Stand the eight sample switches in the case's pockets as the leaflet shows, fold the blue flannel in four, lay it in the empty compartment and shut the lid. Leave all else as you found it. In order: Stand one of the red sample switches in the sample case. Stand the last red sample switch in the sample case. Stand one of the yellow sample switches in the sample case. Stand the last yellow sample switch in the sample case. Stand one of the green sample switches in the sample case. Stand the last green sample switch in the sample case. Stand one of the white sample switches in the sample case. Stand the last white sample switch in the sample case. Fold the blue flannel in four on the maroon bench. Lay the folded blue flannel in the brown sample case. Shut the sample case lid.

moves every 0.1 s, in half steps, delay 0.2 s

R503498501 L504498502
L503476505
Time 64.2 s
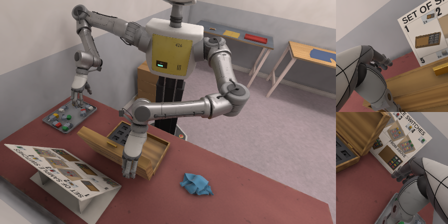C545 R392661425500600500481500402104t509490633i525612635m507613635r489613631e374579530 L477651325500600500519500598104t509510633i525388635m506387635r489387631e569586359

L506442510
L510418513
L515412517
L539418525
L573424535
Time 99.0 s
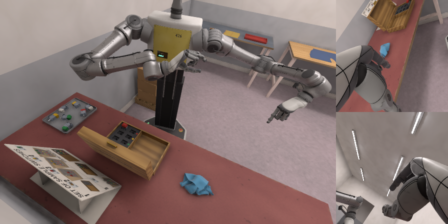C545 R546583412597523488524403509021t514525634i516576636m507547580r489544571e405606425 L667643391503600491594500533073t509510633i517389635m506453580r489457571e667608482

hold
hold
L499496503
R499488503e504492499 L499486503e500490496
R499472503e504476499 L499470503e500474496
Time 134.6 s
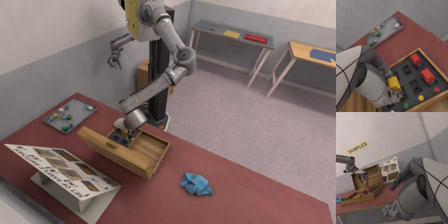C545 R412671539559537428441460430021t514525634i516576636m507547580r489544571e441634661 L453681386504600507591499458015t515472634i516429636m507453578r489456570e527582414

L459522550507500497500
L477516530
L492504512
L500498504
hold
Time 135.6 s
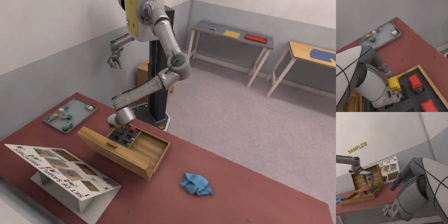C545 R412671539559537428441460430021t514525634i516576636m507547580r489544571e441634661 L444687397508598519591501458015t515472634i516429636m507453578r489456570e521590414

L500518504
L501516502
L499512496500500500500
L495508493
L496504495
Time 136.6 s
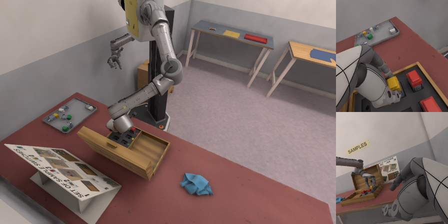C545 R412671539559537428441460430021t514525634i516576636m507547580r489544571e441634661 L443693396511596524591501458015t515472634i516429636m507453578r489456570e515596414

L501508502t501498500i500502500
Lt500499500i500501500
Lt500501500i500500499
L501498502i500499500
Lt500501500i500499500
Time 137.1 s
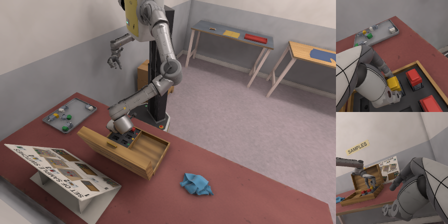C545 R412671539559537428441460430021t514525634i516576636m507547580r489544571e441634661 L443694396511596524591501458016t515472634i516429636m507453578r489456570e515597415

Lt500501500i500498500
Lt500503500i500497500
Lt500504500i500495500
hold
Lt500500499m500500501r500500501
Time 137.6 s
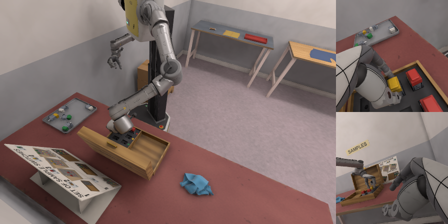C545 R412671539559537428441460430021t514525634i516576636m507547580r489544571e441634661 L443694396511596524591501458021t514476634i516425636m507453578r489456570e515598415

Lt501498500m500500502
Lr500500501
Lr500500501
L501496502i500501499
L501486502496500501500
L503440503476500509500e552430491
L500394511458500518500e581376488
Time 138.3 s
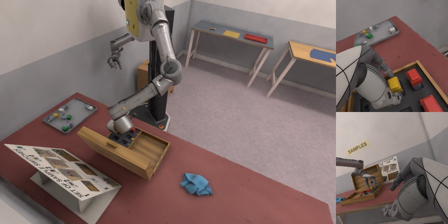C545 R412671539559537428441460430021t514525634i516576636m507547580r489544571e441634661 L443694395510597523591500458020t514475634i517424635m507453580r489456571e515597415

L466386528458500520500
L425410539472500517500
L390438542481500512500
L374454540487500509500
L368466542488502509500
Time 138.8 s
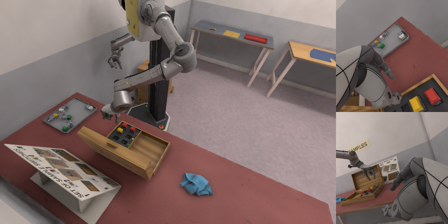C545 R413670539559537428441459430021t514525634i516576636m507547580r489544571e441634661 L430671400498600494591499458020t514475634i517424635m507453580r489456571e524576411

L369474544488502507500
R503498503 L370484548488500507500
L370494548490500506500
L370508548491500505500
L367520545491500505500
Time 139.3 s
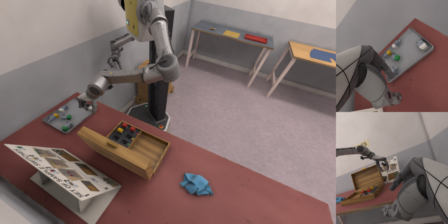C545 R413670539559537428441460430021t514525634i516576636m507547580r489544571e441634661 L396666410493599485590499457020t514475634i517424635m507453580r489456571e504593410

L369532544491500505500
L375540542493500505500
L378550540
L380558540494500502500
L381564537
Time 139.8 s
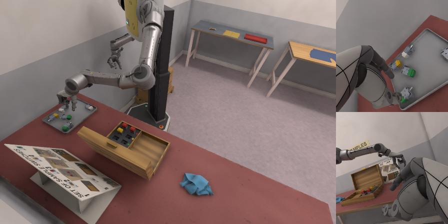C545 R412670539559537428441460430021t514525634i516576636m507547580r489544571e441634661 L362675419491598480590500457020t514475634i517424635m507453580r489456571e474610417

L383566534
L386568531
L395566528
L434542519497500503500
L478514509
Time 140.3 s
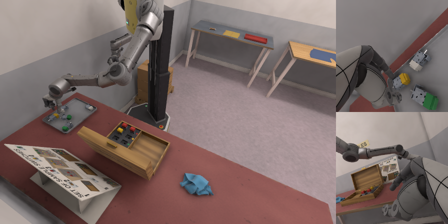C545 R412670539559537428441460430021t514525634i516576636m507547580r489544571e441634661 L331693426491597479590499457020t514475634i517424635m507453580r489456571e440616435

hold
hold
hold
hold
L500502500
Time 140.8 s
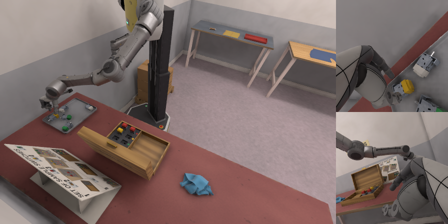C545 R413670539559537428441459430021t514525634i516576636m507547580r489544571e441634661 L328694427489597478590500457020t514475634i517424635m507453580r489456571e437617438

hold
hold
L503498501
hold
hold
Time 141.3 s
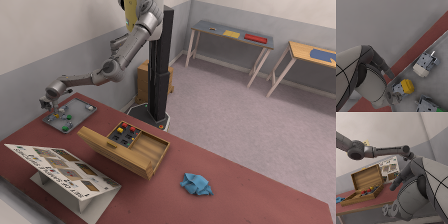C545 R412670539559537428441460430021t514525634i516576636m507547580r489544571e441634661 L328695427490597478590500457020t514475634i517424635m507453580r489456571e437617438

hold
Le498514516
Le498526529
Le499526530
hold
hold
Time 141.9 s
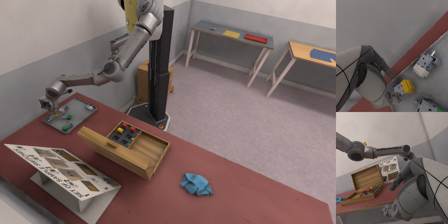C545 R412670539559537428441460430021t514525634i516576636m507547580r489544571e441634661 L328695427490597478590500457020t514475634i517424635m507453580r489456571e437621442

hold
L501520504500506500500t500501500i500499501
L503542507502510499500t500502500i500498501
L503554507i500498500
L501550504t501497500i500503500
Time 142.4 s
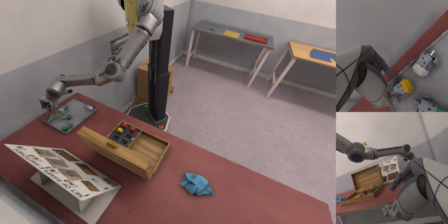C545 R412670539559537428441460430021t514525634i516576636m507547580r489544571e441634661 L328698427489597478589500454021t514475634i517423636m507453580r489456571e434621445

L501532502t501494500i500506500
hold
Lt501495500i500506500
L507504497t501496500i500507500
Lt500500499i500505499
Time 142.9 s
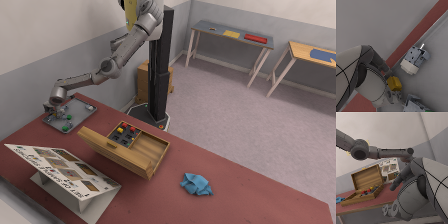C545 R412670539559537428441459430021t514525634i516576636m507547580r489544571e441634661 L327706428488597479588500453016t515471634i516426636m507453580r489456571e430620449

L507500497t500500499i501504499m500500499r500500499
L506480498i501503499
L506456498
L504438500m500500499r500500499
L506436500
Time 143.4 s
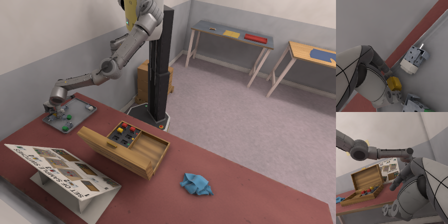C545 R412671539559537428441460430021t514525634i516576636m507547580r489544571e441634661 L328704428489597479588500453015t515471634i516428636m507453579r489456570e433621446

L508434499
L518434495
L537428486
L562422478
L589422470
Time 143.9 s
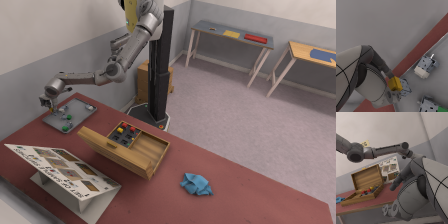C545 R412670539559537428441460430021t514525634i516576636m507547580r489544571e441634661 L330687427489597479588500453015t515471634i517428636m507453579r489456570e443620436

L607428465
L620438460504498499500
L624448461
L627460462
L629468461505500496500
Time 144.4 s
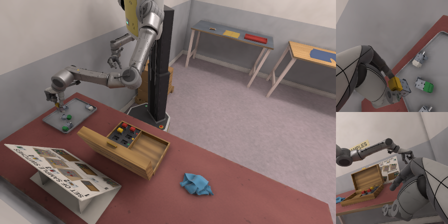C545 R413670539559537428441460430021t514525634i516576636m507547580r489544571e441634661 L356669419489597479589500454015t515471634i517428636m507453579r489456570e473616422

L631476461507498495500
L631482461507498495500
L633490462507498495500e615450486
L633496462509498495500e611446494
L633506462509498495500
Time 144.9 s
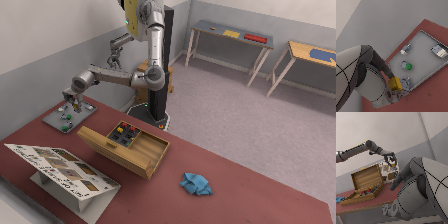C545 R412670539559537428441460430021t514525634i516576636m507547580r489544571e441634661 L389662410491598482589500455015t515471634i517428636m507453579r489456570e504605416

L632510460509500495500
L632518460510500494500
L630524459510498494500
L627530458510498494500
L627534458510498494500
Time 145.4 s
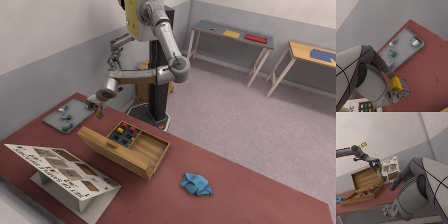C545 R413670539559537428441460430021t514525634i516576636m507547580r489544571e441634661 L423665401494599490590500456015t515471634i517428636m507453579r489456570e529589417

L625540458510498494500
L618548461510498494500
L585564471509498495500
L547574484
L518552495
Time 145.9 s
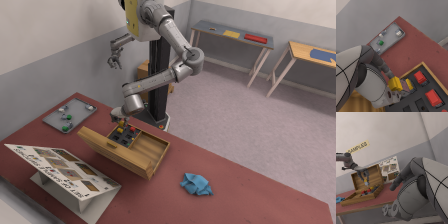C545 R413670539559537428441460430021t514525634i516576636m507547580r489544571e441634661 L455676391498600499590501457015t515472634i517428636m507453578r489456570e539587423

L504520500
L501500502499500498500
hold
L501496504499500498500
hold
